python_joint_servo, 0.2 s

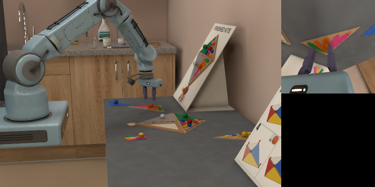R joints -36 53 2 87 -16 46 -21, 527 352 820, 1 -1 -100, -76 65 -1, 34. Torso joints 514. Camera 329 -1314 1234, 10 97 -23, 99 -11 -1
arm.servo_j([-0.623, 0.930, 0.044, 1.524, -0.282, 0.796, -0.366])
arm.gripper.move(0.034)
torso.move(0.514)

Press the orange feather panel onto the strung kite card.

arm.servo_j([-0.633, 0.941, 0.044, 1.510, -0.281, 0.797, -0.359])
